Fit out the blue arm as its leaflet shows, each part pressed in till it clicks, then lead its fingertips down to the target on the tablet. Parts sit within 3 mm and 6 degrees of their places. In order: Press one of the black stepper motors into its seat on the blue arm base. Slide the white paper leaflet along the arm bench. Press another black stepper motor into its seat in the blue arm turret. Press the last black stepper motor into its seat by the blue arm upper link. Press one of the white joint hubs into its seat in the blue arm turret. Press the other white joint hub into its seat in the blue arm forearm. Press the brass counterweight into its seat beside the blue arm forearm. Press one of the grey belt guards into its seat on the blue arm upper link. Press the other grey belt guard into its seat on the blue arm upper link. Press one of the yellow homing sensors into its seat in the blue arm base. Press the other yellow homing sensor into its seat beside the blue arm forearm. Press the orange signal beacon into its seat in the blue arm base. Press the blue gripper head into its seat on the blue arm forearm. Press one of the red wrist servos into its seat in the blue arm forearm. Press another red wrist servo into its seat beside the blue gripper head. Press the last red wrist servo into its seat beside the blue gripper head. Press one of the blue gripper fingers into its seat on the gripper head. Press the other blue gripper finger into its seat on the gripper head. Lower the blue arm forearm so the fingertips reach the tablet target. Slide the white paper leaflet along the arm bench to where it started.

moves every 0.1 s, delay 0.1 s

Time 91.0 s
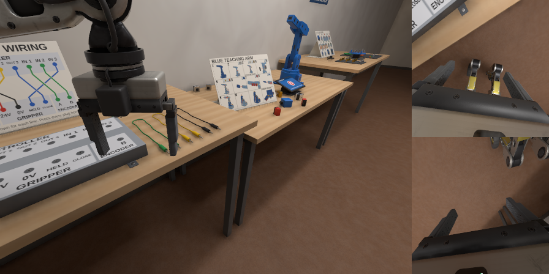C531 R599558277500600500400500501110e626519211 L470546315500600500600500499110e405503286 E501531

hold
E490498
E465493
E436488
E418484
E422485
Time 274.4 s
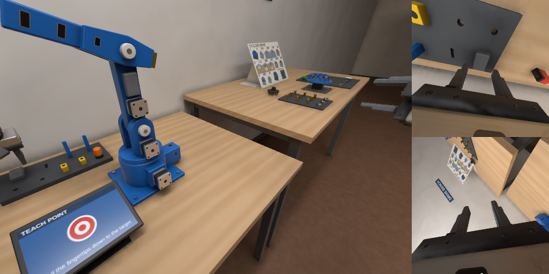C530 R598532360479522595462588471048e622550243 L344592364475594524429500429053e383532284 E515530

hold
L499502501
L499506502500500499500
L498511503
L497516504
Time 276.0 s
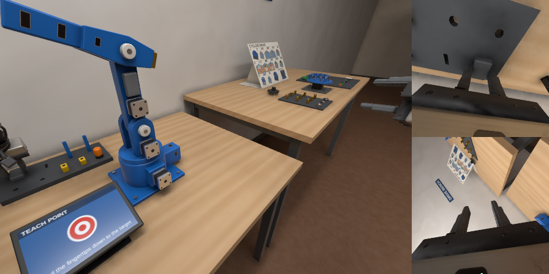C530 R598532360479522595463588471048e622550243 L342602366476594524429500430033e387536290 E515530

L500496500
L500495500
L500494500
L500492500
L500491500
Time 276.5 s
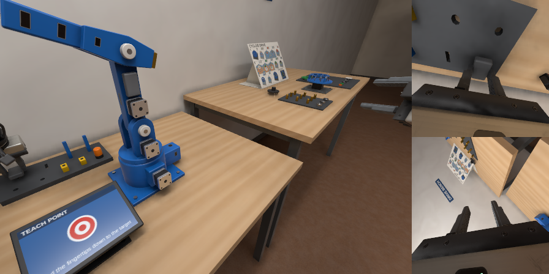C530 R598532360479522595463588471048e622550243 L342599366476594524429500430033e387535289 E515530

L500494500
hold
hold
L506492500500499497500
L515484500501496492500
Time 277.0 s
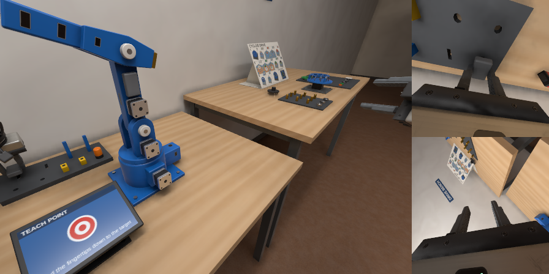C530 R598532360479522595463588471048e622550243 L342597366476594524429500429033e386534289 E515530

L528476500503490486500
L540472499504485480500
L548469498504482475500
L553467497503480473500
L554467496503478473500
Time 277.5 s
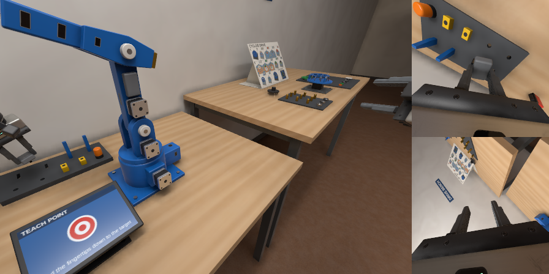C530 R598532360479522595463588471048e622550243 L361583366502596528452525416033e383531282 E515530

L555468495502478473500
L554469495501478472500
L555469495501478471500
L555468495501478471500
L554468495500479471500
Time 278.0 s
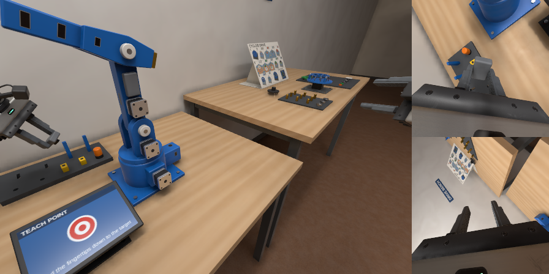C530 R598532360479522595462588471048e622550243 L387568364531587537500539408033e377533272 E515530

L554468496500480471500
L555468496500481470500
L556467495501482469500
Re500500499 L555468495501484468500e497512486
L553470497502486470500
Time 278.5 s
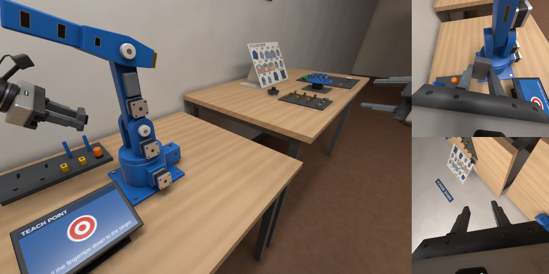C530 R598532360479522595462588471048e622550243 L419549361557560556555523420033e374537263 E515530

L549472499502489473500
L538481502502493479500
L526488504501496485500
L513495504500498492500
hold
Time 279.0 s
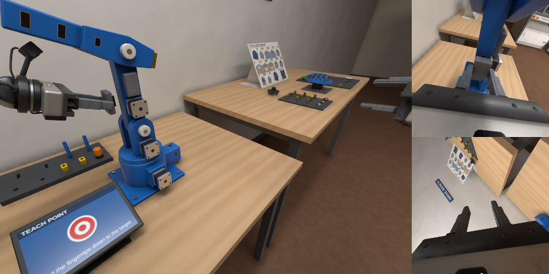C530 R598532360479522595463588471048e622550243 L439539361566535567571500430033e374539261 E515530

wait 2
L500500500
hold
L501500502500500501500
L502501504499500501500
L504501505
L504501504
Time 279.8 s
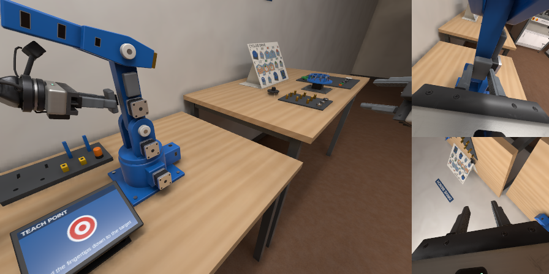C530 R598532360479522595463588471048e622550243 L439538363566535567571500430033e374538262 E515530

L504500504
L503500503
L503500503
L503500503
L503500503
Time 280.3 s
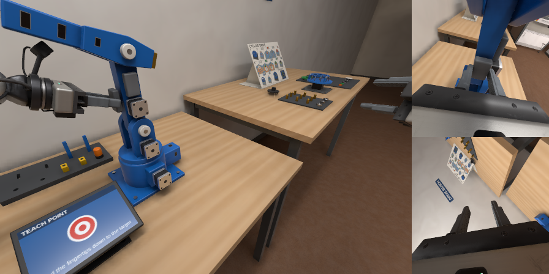C530 R598532360479522595463588471048e622550243 L441539364566535567571500430033e375537265 E515530

hold
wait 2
L503500504
L506500507
L508500509
L509500510
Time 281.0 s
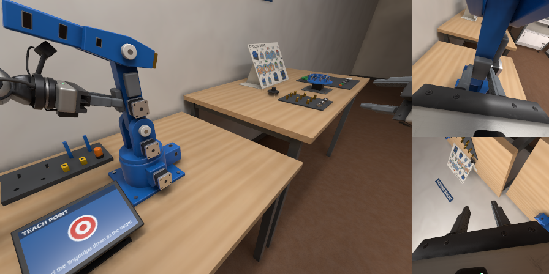C530 R598532360479522595463588471048e622550243 L442539365566535567571500430033e375536266 E515530

L506500507
L503500504501499500500
L503500503
L503500504
hold
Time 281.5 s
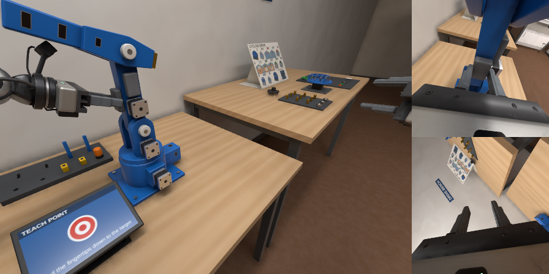C530 R598532360479522595463588471048e622550243 L442539365565536567571500430033e375536266 E515530

hold
L501500501
L499500499
L498500499
hold
R499500500 L498500499
hold
L500500500500500500500
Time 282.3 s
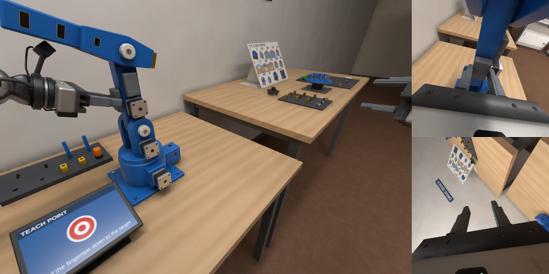C530 R598532360479522595462588471048e622550243 L442539365565536567571500430033e375536265 E515530

hold
hold
hold
L499500499500500500510
L499500499500500500508
hold
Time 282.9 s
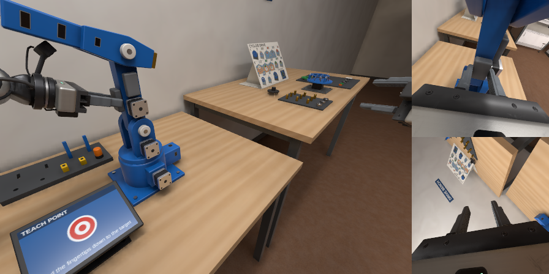C530 R598532360479522595462588471048e622550243 L442539365565536567571500430041e375536265 E515530

hold
hold
L494499495
L487498489
L482504490500502505500
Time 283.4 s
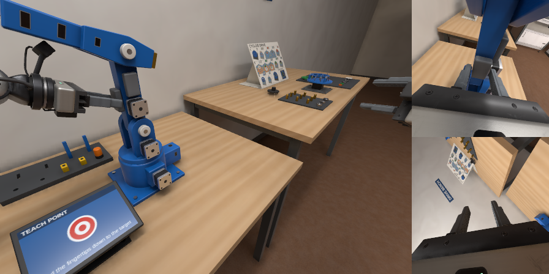C530 R598532360479522595462588471048e622550243 L441539364565536567571500430041e375537264 E515530

L480513497501504512500
L477524505501508520500
L474532510502511526500
L473535513503514530500
L473535514504515532497
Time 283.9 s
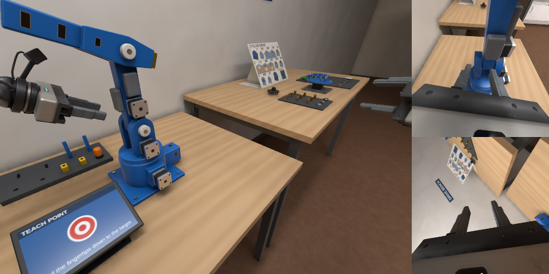C530 R598532360479522595462588471048e622550243 L429547364561551561561519423041e375537264 E515530

L474533513504516533500
L475531512504516532500
L475529512504516532500
L476527511504517532500
L476526510503517532500
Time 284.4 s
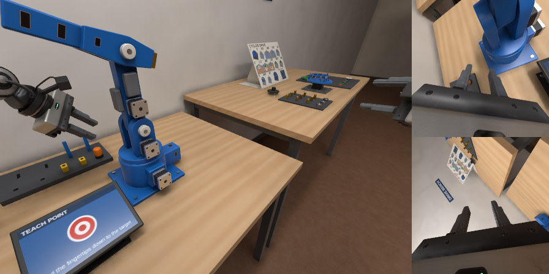C530 R598532360479522595463588471048e622550243 L415564370539577550515548414038e378532273 E515530

L476525510502517532500e508493514
L476523510501516532500e508491514
L476521510501516532497
L475522509499515532497
L476523508497513533500
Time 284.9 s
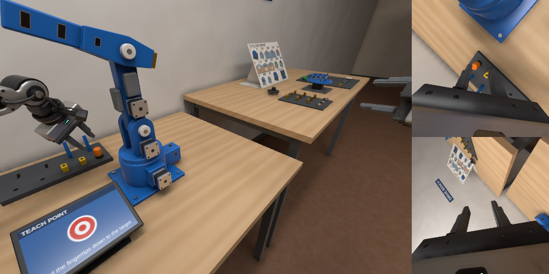C530 R598532360479522595462588471048e622550243 L403577376504589546459543419035e382529281 E515530

L477522508496511532500
L478522508495509529500
L482521506496507523500
L487519505497504515500
L492512503498502508500
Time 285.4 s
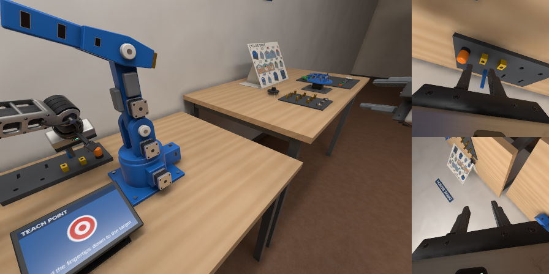C530 R598532360479522595462588471048e622550243 L391589380465584542430506429035e388529290 E515530

hold
hold
hold
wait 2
L501501501
hold
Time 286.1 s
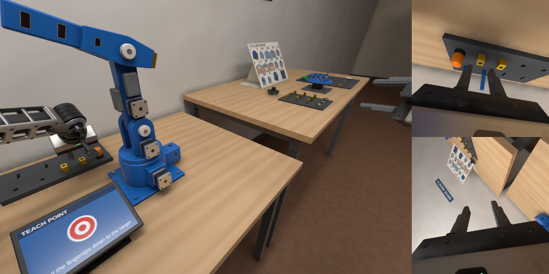C530 R598532360479522595463588471048e622550243 L389592381460582541428500430035e389529292 E515530

hold
hold
L499504501
L497509503500499500500
L495515505
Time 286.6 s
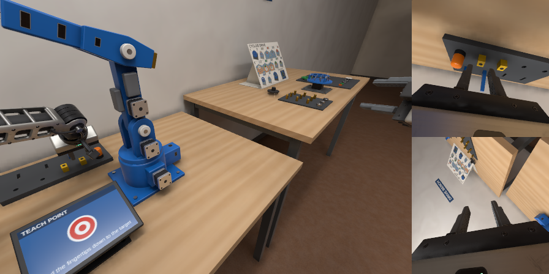C530 R598532360479522595462588471048e622550243 L389594381460582541428500430035e389529292 E515530

L495517505
L496515505
L496511504
L497507502
hold
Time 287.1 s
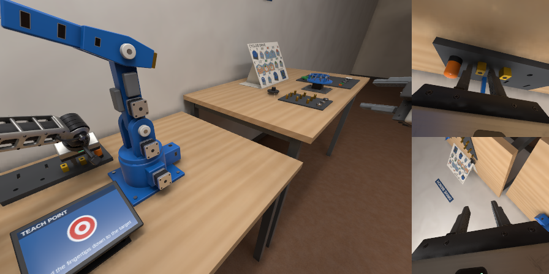C530 R598532360479522595462588471048e622550243 L386601384459582541429500430035e392532295 E515530

hold
L500499500500500500473
hold
hold
hold
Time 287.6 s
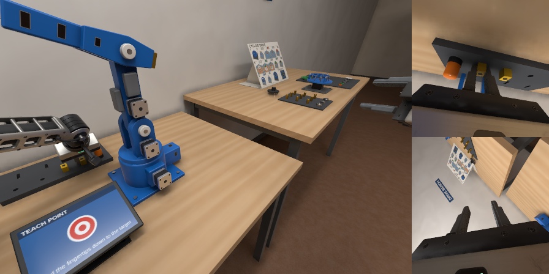C530 R598532360479522595463588471048e622550243 L386601384460582541429500430017e392532295 E515530

L500500500500501500500
L501500500500508500500
L501500500500515500500
L501500500500518500500
L501500500500518500500
L501499500500518500500
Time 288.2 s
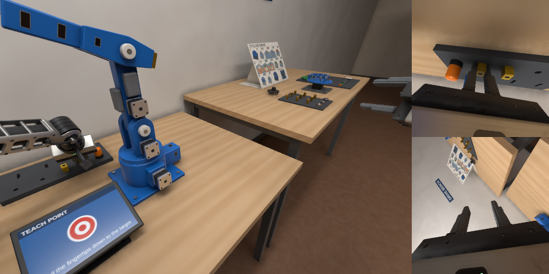C530 R598532360479522595463588471048e622550243 L386601384469582549416500446017e389532291 E515530

L501499500499515500500
L500497500500509499500
L500496500
L500495500
L500495500
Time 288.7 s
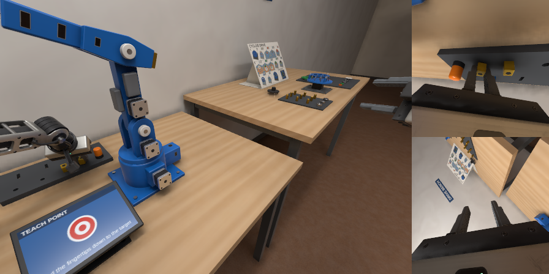C530 R598532360479522595463588471048e622550243 L387600384479582553407501462017e385533287 E515530

L500494500
L500493500
L500495500
hold
hold
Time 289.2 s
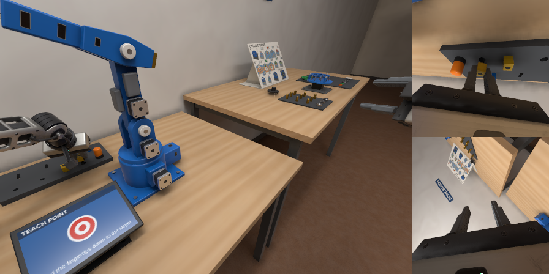C530 R598532360479522595462588471048e622550243 L387597384479582553408501462017e385533286 E515530

L503492498500501501500
L507483494499503502500
L516475484497507505500
L526473475496512508500
L536472468495518512500
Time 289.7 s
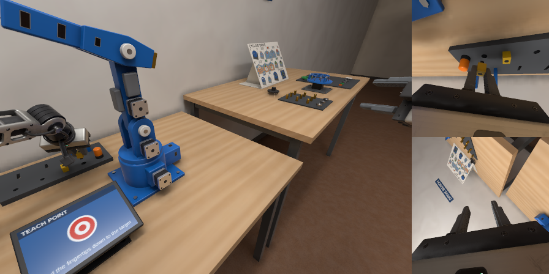C530 R598532360479522595463588471048e622550243 L392589379478582553405495469017e383532283 E515530

L542474464493521514500
L545477463493523516500
L547480464492525518500
L548482465492526520500
L549484467492526520500
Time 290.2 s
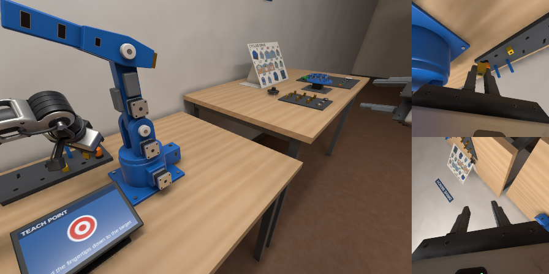C530 R598532360479522595463588471048e622550243 L415577361476582553407466511017e380531277 E515530

L549487470492526521500e514482521
L548490472491526521500
L547492476491526522500
L546495479491525522500
L545498484492525522500
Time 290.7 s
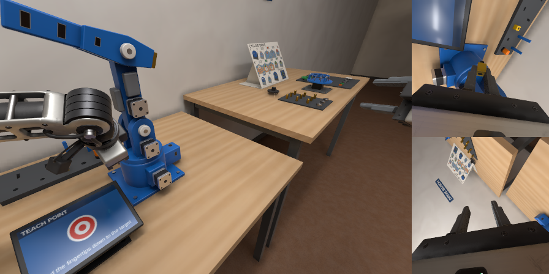C530 R598532360479522595463588471048e622550243 L440570346470579554442440555017e388523288 E515530

L543500487492525522500
L542502492492524523500e548479532
L541505497491523523500e553481529
L539508502491522524500
L536512507491522524500
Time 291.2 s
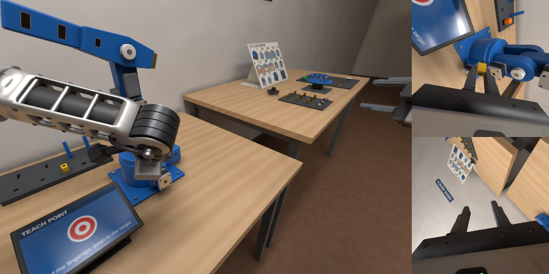C530 R598532360479522595462588471048e622550243 L462572342462573557499438579017e411512306 E515530

L535515514490521524500
L532519521490520525500
L528524531489519525500
L522529540488518525500
L514531547489515523500
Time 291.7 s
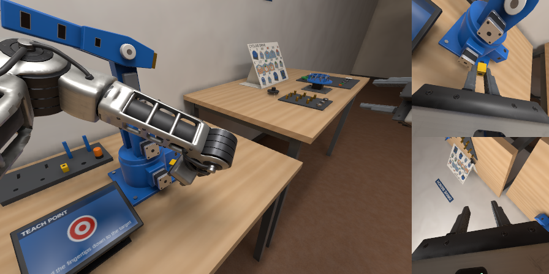C530 R598532360479522595462588471048e622550243 L478580351452565559548463580017e439513315 E515530

L506531551490512520500
L497527550491508515500
L490522546493505511500e511529503
L486514535496503506500e500524503
L486507523
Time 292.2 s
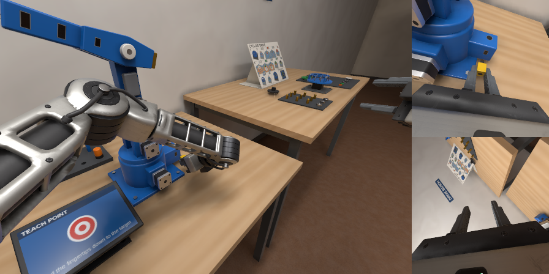C530 R598532360479522595463588471048e622550243 L480596377441558557569499572017e455527318 E515530

L491502512500501501500
R500500500
L499500501
hold
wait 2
L499500501500499499500
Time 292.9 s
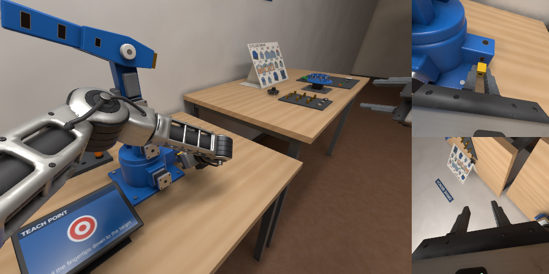C530 R598532360479522595462588471048e622550243 L477597382441557557570501571017e454530319 E515530

L497500502501499499500
L496500503
L495500504500500499500
L496500504e496503501
L497500503e495505501
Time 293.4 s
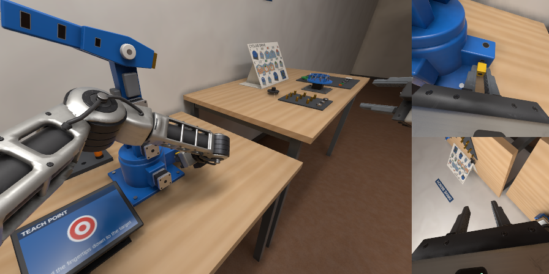C530 R598532360479522595463588471048e622550243 L475597383442558557570499572017e453530319 E515530

L497500503e495506501
L496500503e495503500
L497500503
hold
hold
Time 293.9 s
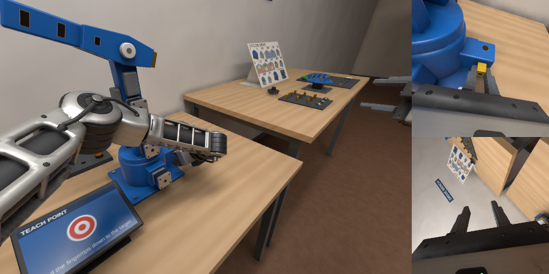C530 R598532360479522595462588471048e622550243 L473596385442558557570499571017e451532319 E515530

hold
L496500503
L493500506
L491500508
L490500509
L493500506
L496500504
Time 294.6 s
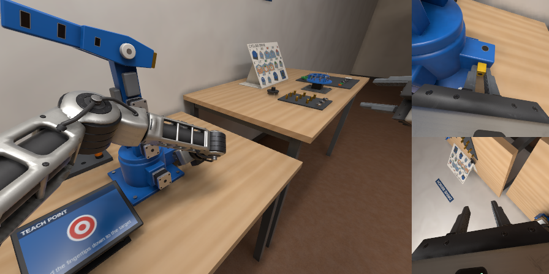C530 R598532360479522595462588471048e622550243 L473596385442559557570500571017e450532319 E515530

L496500503
hold
hold
L499500501
L501500499
L501500498
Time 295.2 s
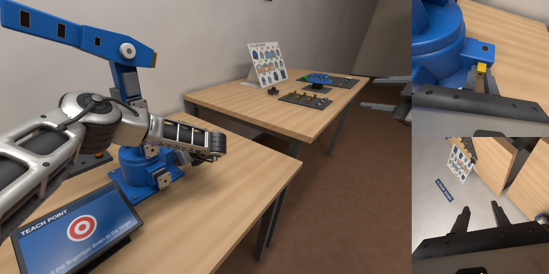C530 R598532360479522595462588471048e622550243 L473596385442558557570500571017e451532319 E515530

hold
R501500499 L502500498
hold
L500500500500500500500
hold
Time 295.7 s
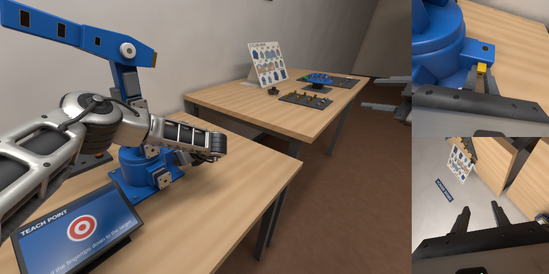C530 R598532360479522595463588471048e622550243 L473596385442558558570500571017e451532319 E515530

hold
hold
L500500500500500500510
L500500500500500500508
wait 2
L501499499
L506498494
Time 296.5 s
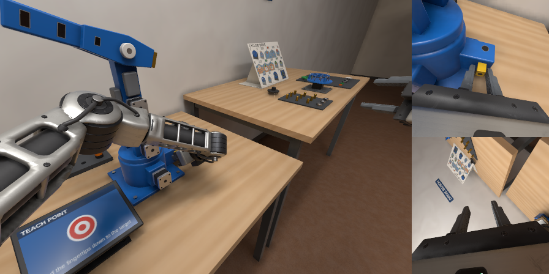C530 R598532360479522595463588471048e622550243 L473596385442558557570500571025e451532319 E515530

L513496488
L518493482500500499500
L520490477501500498500
L519484469501502495500
L517478461501503491503
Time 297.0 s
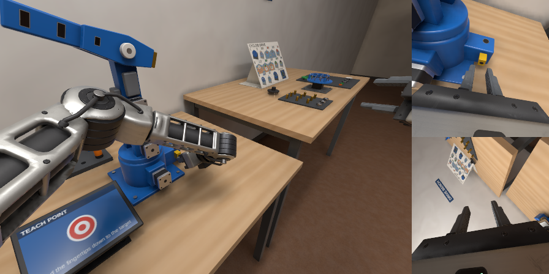C530 R598532360479522595463588471048e622550243 L480594378443558558570498571025e453529319 E515530

L505477453496499484500
L492480448490494478500
L478484450484490476500
L470488455481488475504
L465492462479487474500
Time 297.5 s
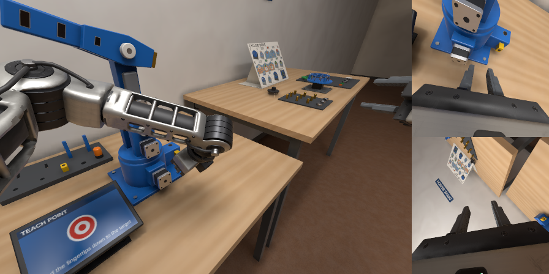C530 R598532360478522595462588471048e622550243 L480583353461579548564485576028e433519316 E515530

L462493468479486474503
L459494474480484475500
L456495480481483475500
L452496486483482474500
L449495492485481474504
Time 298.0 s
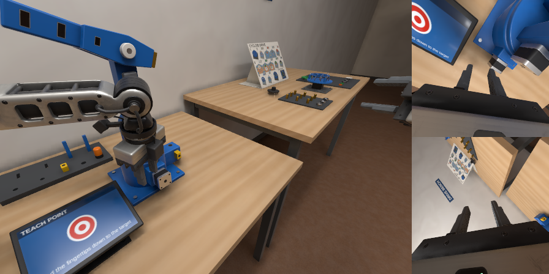C530 R598532360478522595462588471048e622550243 L460579337497599510535492593035e397525299 E515530

L446496500487480476500
L444497507490478477500
L442499513493477479500
L442501517496477482504
L443504522499477485500
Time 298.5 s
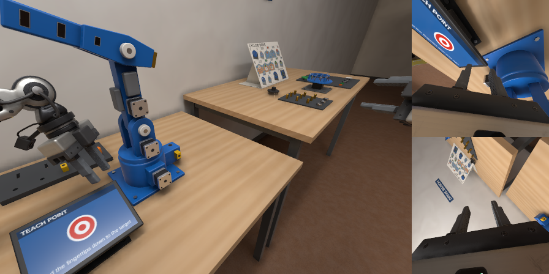C530 R598532360478522595462588471048e622550243 L434577337537593497501503600039e378534274 E515530

L443505526501477487500
L443508529503478489500
L444510531504479491500
L445513533505479494500
L446515534506479496500
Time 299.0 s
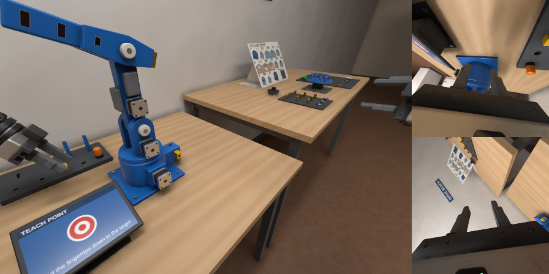C530 R598532360479522595463588471048e622550243 L401580352558579520458508591043e376536269 E515530

L451518534507481497500
Re500501500 L458521533507483498500e511502525
L472521527506487499500
L485517520504492500500
L496513511502496501500
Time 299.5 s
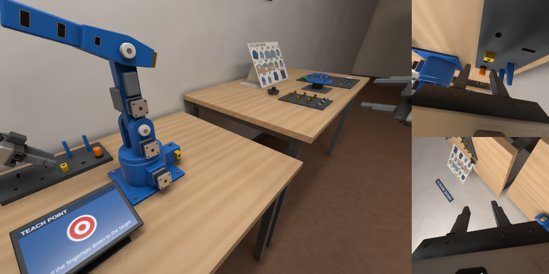C530 R598532360479522595463588471048e622550243 L377589368552571547432502573043e381537279 E515530

hold
hold
L500500500500500500500
L500500500
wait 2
L502504502
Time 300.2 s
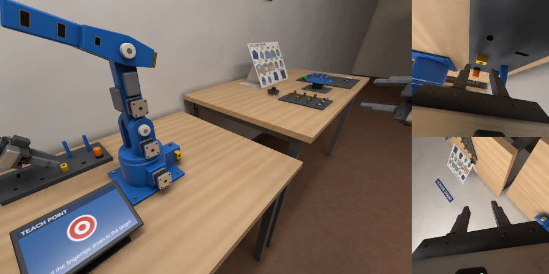C530 R598532360479522595463588471048e622550243 L375593371550571550429500571043e382538282 E515530

L504509504500501500500
L506514506
L507516507
L506514506
L505511504
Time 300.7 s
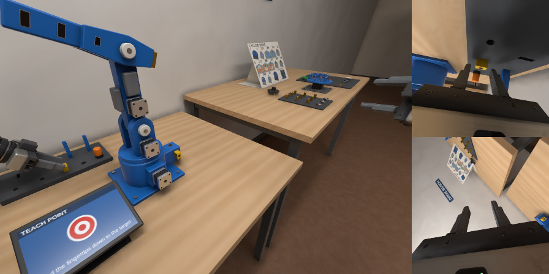C530 R598532360479522595463588471048e622550243 L378598373551571549430500571043e384540285 E515530

L503506502
L501502501
hold
L500500500500500500471
hold
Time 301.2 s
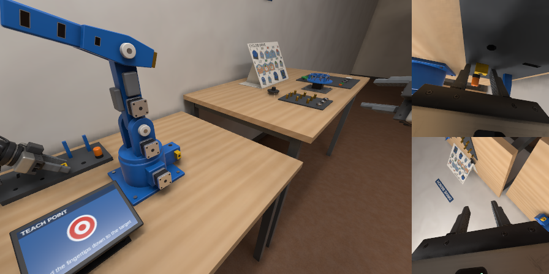C530 R598532360479522595463588471048e622550243 L379601374551571550430500571043e385542287 E515530

hold
hold
L500500499500499500500
L499500500499493500500
L499500500499485500500
